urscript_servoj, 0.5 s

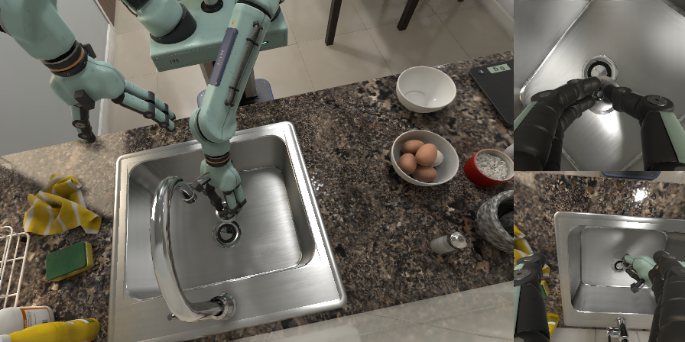R joints -18 31 -13 74 -41 93 -108, 642 -221 1111, 0 0 -100, 0 100 0, 152, tips 0 -92 177, 15 90 178, -15 90 178. L joints -18 66 7 70 -56 39 87, 777 -79 844, 39 -15 -91, -68 -72 -17, 7, tips 0 16 176, 15 -7 175, -15 -18 178. Torso joints 495. Camera 1033 31 1569, -44 1 -90, 19 98 -8
servoj([-0.3192, 0.5481, -0.2352, 1.3002, -0.7132, 1.6145, -1.8815]) # right
rq_move(0) # right
set_thumb([0.000, -0.092, 0.177]) # right
set_index([0.015, 0.090, 0.178]) # right
set_middle([-0.015, 0.090, 0.178]) # right
servoj([-0.3127, 1.1448, 0.1273, 1.2298, -0.9856, 0.6853, 1.5241]) # left
rq_move(244) # left
set_thumb([0.000, 0.016, 0.176]) # left
set_index([0.015, -0.007, 0.175]) # left
set_middle([-0.015, -0.018, 0.178]) # left
set_torso([0.495])

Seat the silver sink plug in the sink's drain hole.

servoj([-0.2950, 1.2161, 0.1234, 1.1951, -0.9857, 0.6239, 1.5132]) # left
rq_move(255) # left
set_thumb([0.000, 0.009, 0.174]) # left
set_middle([-0.015, -0.005, 0.174]) # left
